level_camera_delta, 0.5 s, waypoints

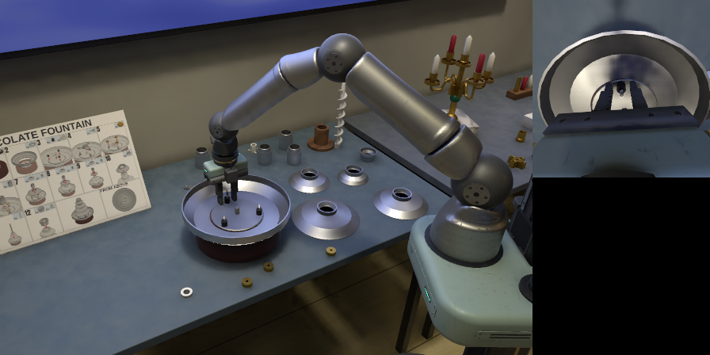R -102 781 1101, 0 100 0, 88 0 47, 31. Base. Camera 874, 0 54 84, 100 -1 0

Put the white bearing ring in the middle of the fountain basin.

R499470496500499500514 B500500500
